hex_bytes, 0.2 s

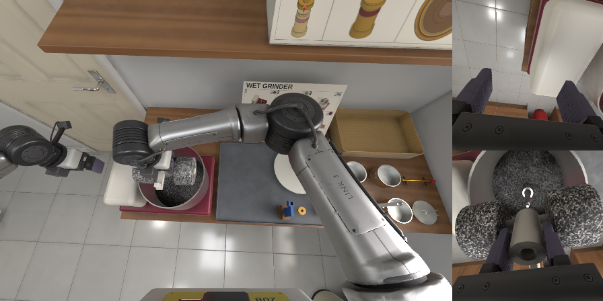R -190 500 143, 0 100 0, 100 0 -4, 42. L -459 540 154, 0 100 0, 100 0 -5, 94. Base. Head 0 69. Camera 1671, 0 93 36, 100 0 0

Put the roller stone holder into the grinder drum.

7F97F9950800800800A9580080080080080080000B800800800800800
